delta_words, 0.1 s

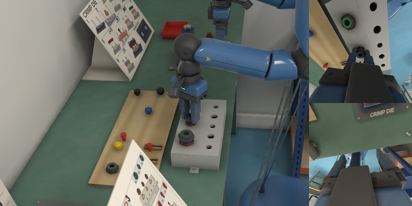R 174 727 1461, 0 100 0, 21 0 98, 94. L 39 785 1096, 0 100 0, 75 0 -66, 26. Base. Camera 857, -5 55 83, 100 8 0

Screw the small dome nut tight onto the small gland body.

R right 0 L left 1 up 1 near 1 cw 28 close 26 B500500500
